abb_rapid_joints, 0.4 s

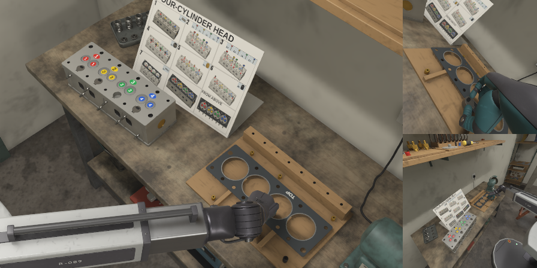R joints 18 80 103 33 -59 -63, 681 -107 60, 0 -1 -100, 84 55 0, 3, tips 18 31 104, 19 64 105, 7 33 76, -8 30 69, -17 31 61. Torso joints 708. Base. Camera 266 -555 1274, 29 51 -81, 87 -50 0
MoveAbsJ [18.1,80.4,103.2,32.5,-59.4,-63.0], vmax, fine, tool0;
g_MoveTo 2.6;
Set_thumb [17.9,30.8,104.2];
Set_index [18.6,63.5,105.2];
Set_middle [6.6,33.4,76.3];
Set_ring [-8.2,29.6,69.2];
Set_little [-16.9,30.9,61.1];
Set_torso [707.8];
Set_base [0.0,0.0,0.0];

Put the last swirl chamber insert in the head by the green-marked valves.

MoveAbsJ [6.1,81.6,46.8,19.9,-48.5,-33.7], vmax, fine, tool0;
g_MoveTo 0.0;
Set_thumb [17.9,33.8,102.2];
Set_index [19.5,57.5,102.2];
Set_middle [6.6,32.5,73.7];
Set_ring [-8.2,29.6,67.2];
Set_little [-15.9,30.7,60.5];
